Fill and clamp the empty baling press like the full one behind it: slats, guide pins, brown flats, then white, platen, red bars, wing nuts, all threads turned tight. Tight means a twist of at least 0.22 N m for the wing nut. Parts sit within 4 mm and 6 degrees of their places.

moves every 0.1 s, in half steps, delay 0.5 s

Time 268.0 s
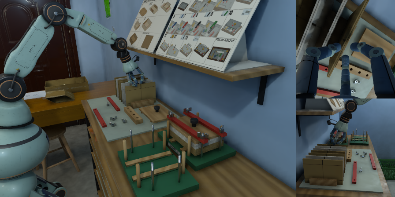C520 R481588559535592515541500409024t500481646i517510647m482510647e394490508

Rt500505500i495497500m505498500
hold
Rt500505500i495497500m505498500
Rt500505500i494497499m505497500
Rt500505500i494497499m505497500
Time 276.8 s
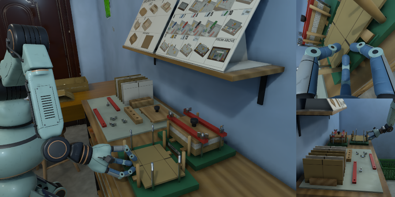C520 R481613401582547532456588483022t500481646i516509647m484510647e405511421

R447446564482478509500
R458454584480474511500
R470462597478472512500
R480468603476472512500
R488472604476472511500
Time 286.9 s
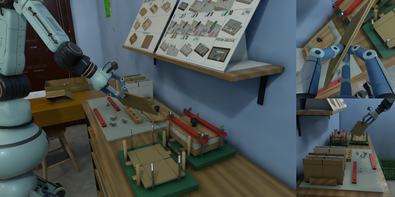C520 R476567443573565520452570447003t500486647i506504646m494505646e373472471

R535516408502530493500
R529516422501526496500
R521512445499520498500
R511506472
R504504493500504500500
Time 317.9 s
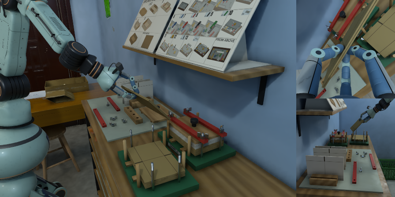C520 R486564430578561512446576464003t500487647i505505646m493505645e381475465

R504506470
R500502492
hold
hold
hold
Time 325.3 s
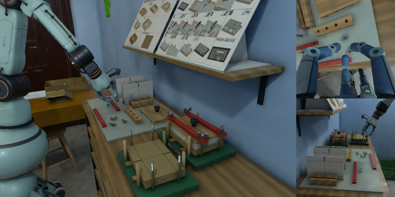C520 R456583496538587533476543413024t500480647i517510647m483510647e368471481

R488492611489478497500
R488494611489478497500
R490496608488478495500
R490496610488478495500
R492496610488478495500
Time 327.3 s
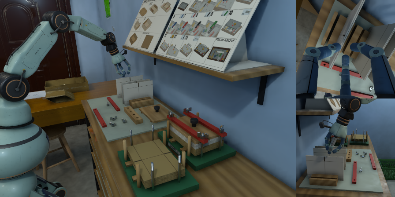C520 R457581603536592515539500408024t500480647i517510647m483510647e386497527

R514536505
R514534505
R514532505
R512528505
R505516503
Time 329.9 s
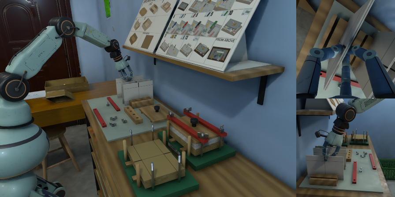C520 R462592605536592516541500409003t500486646i506504645m494504645e391503530

R456426452514504490500
R451432432518504489500
R460436420523508492500
R474438412526514497500
R492444407527518501500i488493492m512493492
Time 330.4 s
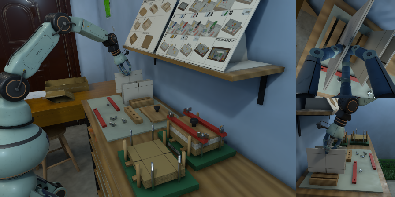C520 R457575601540589520540502408003t500486646i506504646m494504646e385494524

R505448403526520505500
R515456401525524508500
R523466399523526508500
R527480398519526507500
R530488395515526509500
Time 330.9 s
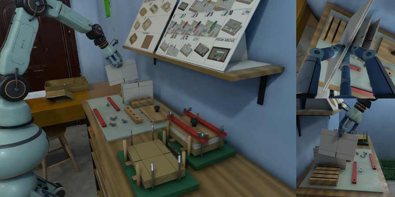C520 R450560581547581534532520407003t500486646i506504646m494504646e369475499

R532496396512524507500
R534504396512524505500
R535508398509526504500
R534510396509526504500
R534512396509526504500
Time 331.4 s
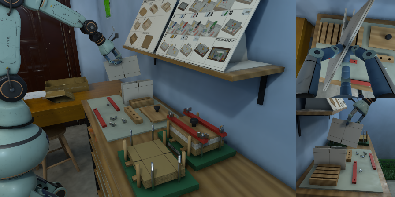C520 R457551550551577539506542409003t500486646i506504646m494504645e358469484

R532514396507526504500
R532514396507524502500
R531514399508524500500
R530514397508526500500
R528514395508526500500
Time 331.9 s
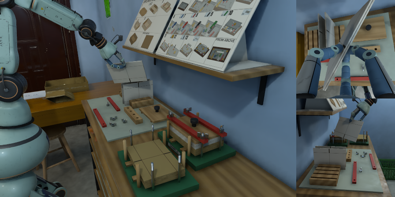C520 R466553521556575534484551415003t500486646i506504646m494504645e354469482

R526512396508524498500
R524512396509526495500
R522514395509526495500
R522512395507526496500
R524512394509526494500
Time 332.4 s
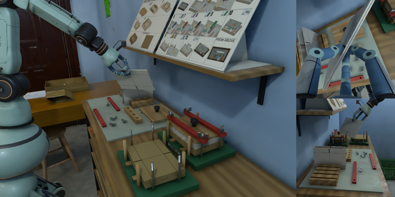C520 R474557495562573528467557425003t500486646i506504646m494504645e359469482

R522512395509526494500
R520512395509524494500
R520512395508524492500
R520514395508526492500
R519516393508526492500
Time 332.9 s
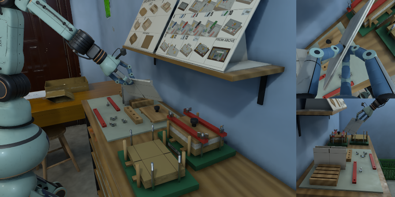C520 R480560466571568519453565440003t500486646i506504646m494504645e367470479

R519518393506524492500
R520518395506524492500
R516520398506524492500
R515520401504524493500
R511520418500520494500
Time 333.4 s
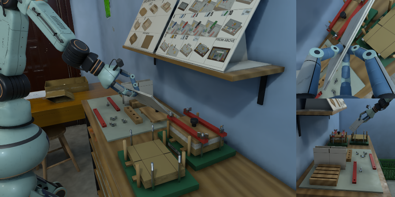C520 R486564433579561506446573459003t500486646i506504646m494504645e377473470

R509516442501514496500
R504506470
hold
hold
R501500502
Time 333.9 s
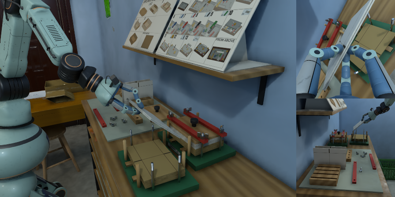C520 R490569407582556492444578473003t500486646i506504646m494504645e387479458

R502504499
R502518499498502499500
R502534501498504499500
R505552503500504500500
R507564504
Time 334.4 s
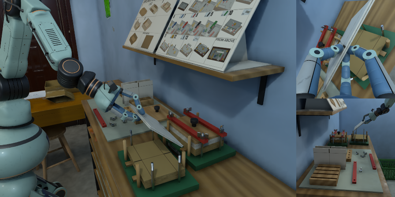C520 R490570405582556491444579475003t500486646i506504646m494504645e388480456

R507564502
R505556503
R505540503
R502524501t500508496i491494494m509494494
R500510500t500503499i497498498m503498498
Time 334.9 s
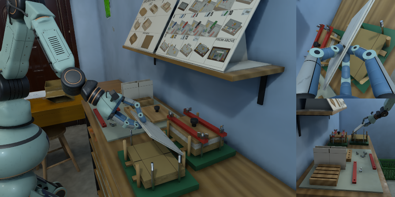C520 R492582405582556489443579475003t500486646i506504646m494504645e394484453

Rt500499500i501501500m499501500
R498498501t500497500i503502500m497502500
R498496499502498499500t500495500i504502500m496502500
R499496496509490502500t500494499i508504500m492504500
R498498494516480506500t500497500m493503501
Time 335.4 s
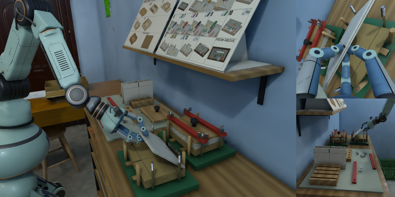C520 R492590405582556489443579475004t500485647i506505646m494505646e399489450

R496500493517478508500t500501500i506502501m494502501
R496500493516478506500i503501501m497501501
R497498495518478506500
R495502495518480506500
R487514491518482499500i501500500
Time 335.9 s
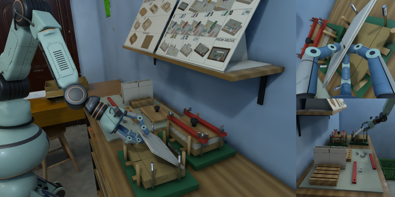C520 R492589405582557499444579476019t500479646i513508646m487508646e399489447

R480528489518482491500
R478540489513490486500
R478548489509496485500
R481550493505500488500
R484548494504500493500
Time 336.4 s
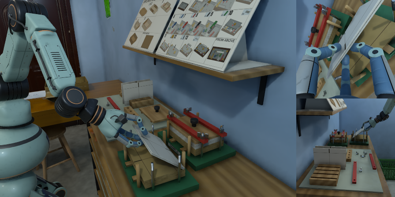C520 R490591404577559524445581478021t500481646i516509647m484509647e400494437

R482538494503500495500
R480524493
R477514492
R477510492
R486504493
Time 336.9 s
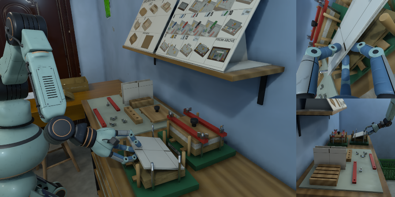C520 R485602402582548532455588482022t500481647i517509647m484509647e403504426

R498502499
R505500503
R509500504
R511500503
R511500503
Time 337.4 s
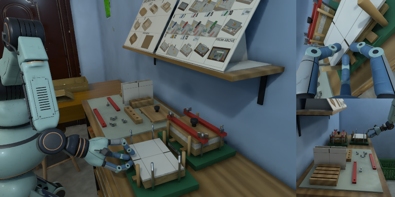C520 R479607400582547532456588483022t500481647i517509647m484509647e402506423

hold
R502500501
hold
hold
R481482493
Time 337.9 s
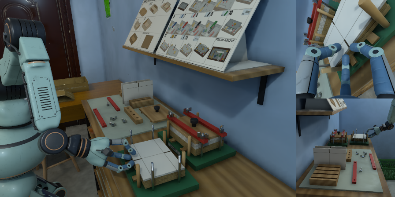C520 R482607401582547532456588483022t500481647i516509647m484509647e403507423

R460462490498498501500t500499500i501501500m499501500
R449450511493492504500
R449446542486484508500
R459450573480478510500
R470456591478474510500
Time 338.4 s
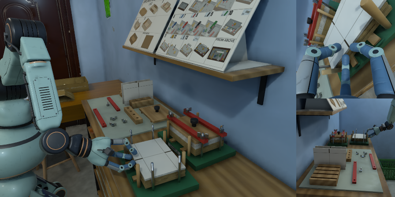C520 R480605400582547532456588483022t500481647i516509647m484509647e402505423

R481466600476474512500
R487472605476474512500
R493478605478472512500
R498482608478472510500
R502486607478474510500
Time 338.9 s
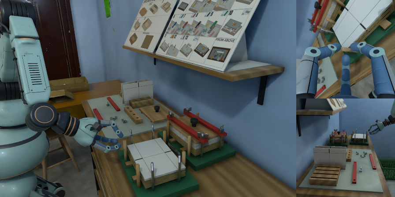C520 R469592413574557536455582464024t500480647i517510647m483510647e393489437

R502488607478474510500
R502490609477472508500
R504490607479474506500
R505492606479474506500
R504492609479474506500
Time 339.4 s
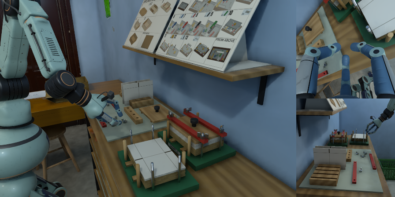C520 R467587446556574537460564434024t500480647i517510647m483510647e386478459

R504494609480474503500
R505494606482474503500
R505496606482474501500
R504496607481476499500
R502496609481476499500
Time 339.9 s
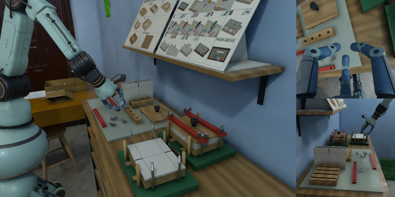C520 R468585476543584533476546414024t500480647i517510647m483510647e380474475

R502496609483474498500
R504496607485474498500
R502496607484476496500
R502498607484476496500
R502496609486476495500
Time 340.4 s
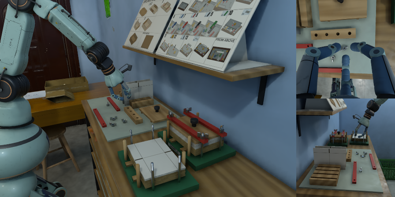C520 R469584505536590526497528404024t500480647i517510647m483510647e378474484

R502496609486478495500
R502494607488480495500
R500494608488482495500
R500494608490484494500
R500494608493484496500
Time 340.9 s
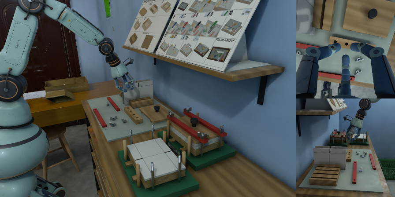C520 R469583535534592520520513403024t500480647i517510647m483510647e381477493

R498494602495486495500
R498496585497490495500
R500498562499494496500
R499500533499496498500
hold
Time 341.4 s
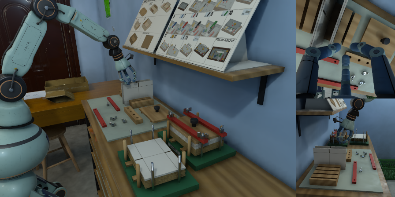C520 R469581562535593515534503406024t500480647i517510647m483510647e386484506

hold
hold
hold
hold
R509514502
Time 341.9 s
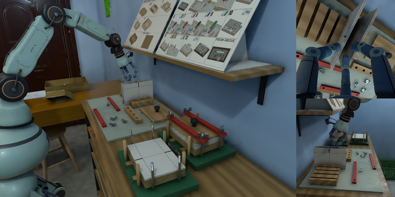C520 R469581576536592515540499408024t500480647i517510647m483510647e388488513

R518530506501498502500
R520536507
R516536506500498500500
R512530505
R510526506
R505518503
